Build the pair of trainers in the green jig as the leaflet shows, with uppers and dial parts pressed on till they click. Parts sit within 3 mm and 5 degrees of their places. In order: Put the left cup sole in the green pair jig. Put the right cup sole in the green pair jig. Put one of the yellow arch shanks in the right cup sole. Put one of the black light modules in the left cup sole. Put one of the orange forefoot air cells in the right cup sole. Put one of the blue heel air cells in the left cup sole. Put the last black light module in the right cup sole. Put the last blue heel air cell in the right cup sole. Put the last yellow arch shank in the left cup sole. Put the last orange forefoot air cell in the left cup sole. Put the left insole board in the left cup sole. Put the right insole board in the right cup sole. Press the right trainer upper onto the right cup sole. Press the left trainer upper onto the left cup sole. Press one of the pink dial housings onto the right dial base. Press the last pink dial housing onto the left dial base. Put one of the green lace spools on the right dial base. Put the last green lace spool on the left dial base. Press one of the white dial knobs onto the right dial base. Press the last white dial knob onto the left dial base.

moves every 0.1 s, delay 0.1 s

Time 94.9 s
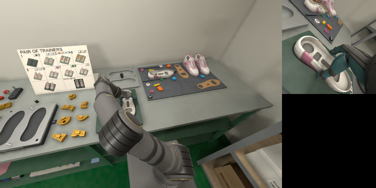C548 R482636350500600503598500519071t513499605i517582605m503584605e492568274 E488548

Rt499495499
hold
hold
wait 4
R501496501
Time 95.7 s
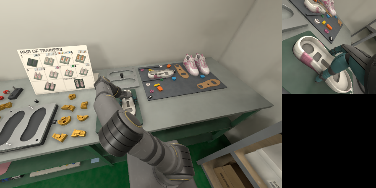C548 R482636350500600503598500519081t513490604i517588604m503588605e492568274 E488548

R501490502
R503478506500498500500
R505470515500495500500t500501500i500499500m500499500
R512474534500488500500
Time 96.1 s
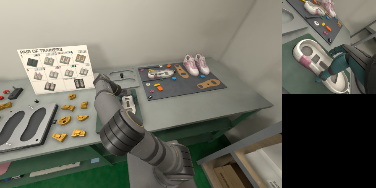C548 R483630352500600503598500522081t513491604i517588605m503588605e494566275 E488548

R517484553499481500500
R523492565499476500500
R526496569500474500500t500501500m500499500
R529497569500473500500
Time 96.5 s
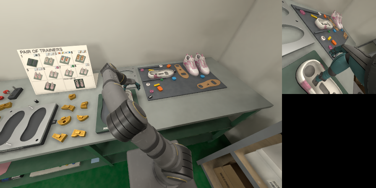C548 R489625369499600501590500543081t513492604i517587605m503588605e495567282 E488548

R530498568500472500500
R534498567501471500500
R537497565501470500500
R541497562501468500500
